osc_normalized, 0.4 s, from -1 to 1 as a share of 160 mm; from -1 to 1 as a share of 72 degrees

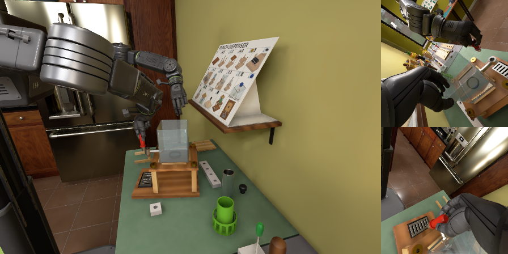R 414 -44 257, 0 0 -100, -26 96 -1, 13, tips 13 26 104, 20 52 105, 4 51 105, -8 35 47, -18 35 43. L 583 31 321, 18 -4 -98, 23 97 0, 23, tips 13 -22 104, 20 -57 106, 5 -57 106, -8 -34 55, -18 -33 50. Base. Camera 412 -736 549, 26 90 -36, 96 -28 -2

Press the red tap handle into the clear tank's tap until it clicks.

[0.070, 0.186, -0.062, -0.003, 0.005, -0.010, 1.00, 0.000, 0.000, 0.000, 0.000, 0.000, 0.000, 0.000, 0.000, 0.000, 0.000, 0.000, 0.000, 0.000, 0.000, 0.000, 0.012, -0.023, -0.028, 0.001, -0.005, -0.016, 0.44, 0.000, 0.000, 0.000, 0.000, 0.000, 0.000, 0.000, 0.000, 0.000, 0.000, 0.000, 0.000, 0.000, 0.000, 0.000, 0.000, 0.000, 0.000]
